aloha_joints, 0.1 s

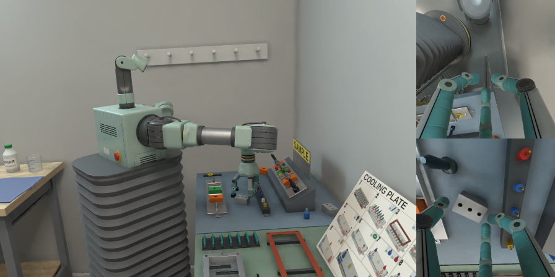R joints 90 63 -108 122 -126 89 -75, 395 -312 901, 0 0 -100, 33 -94 0, 50, tips 0 -76 147, 10 6 147, -10 6 147. L joints 83 59 -82 130 -130 115 100, 379 261 985, 0 0 -100, 39 92 0, 23, tips 0 20 147, 17 -10 147, -17 -10 146. Torso joints 402. Base. Camera -593 -1238 1502, 62 74 -25, 76 -65 -6
[1.445, 1.026, -1.424, 2.266, -2.267, 2.008, 1.740, 0.16, 0.000, 0.020, 0.147, 0.017, -0.010, 0.147, -0.017, -0.010, 0.146, 1.573, 1.095, -1.889, 2.123, -2.200, 1.549, -1.309, 0.35, 0.000, -0.076, 0.147, 0.010, 0.006, 0.147, -0.010, 0.006, 0.147, 0.402, 0.000, 0.000, 0.000]

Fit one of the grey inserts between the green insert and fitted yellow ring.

[1.445, 1.026, -1.424, 2.265, -2.267, 2.008, 1.741, 0.17, 0.000, 0.019, 0.146, 0.017, -0.010, 0.147, -0.018, -0.010, 0.147, 1.560, 1.093, -1.891, 2.117, -2.207, 1.537, -1.303, 0.36, 0.000, -0.079, 0.147, 0.010, 0.005, 0.146, -0.010, 0.005, 0.146, 0.402, 0.000, 0.000, 0.000]
